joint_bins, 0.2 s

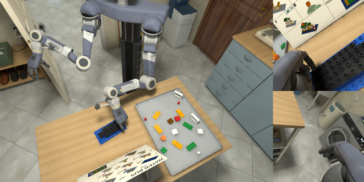R joints -8 64 64 103 -28 -108 -67, 471 -401 1041, 0 0 -100, 100 0 0, 96, tips 15 -12 123, 21 106 124, 4 106 125, -13 107 122, -28 104 102. L joints 15 36 -46 81 -12 -100 78, 556 184 883, 2 0 -100, -60 -80 -1, 30, tips 16 -16 108, 16 -78 109, 6 -44 67, -10 -42 60, -21 -41 54. Torso joints 619. Base. Camera 912 404 1845, -55 -18 -82, -36 93 4

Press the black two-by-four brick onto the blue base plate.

128 128 128 128 128 128 128 255 128 128 128 128 128 128 128 128 128 128 128 128 128 128 128 128 128 128 129 128 128 128 39 128 127 128 128 129 128 128 127 126 128 128 127 128 128 127 128 128 128 128
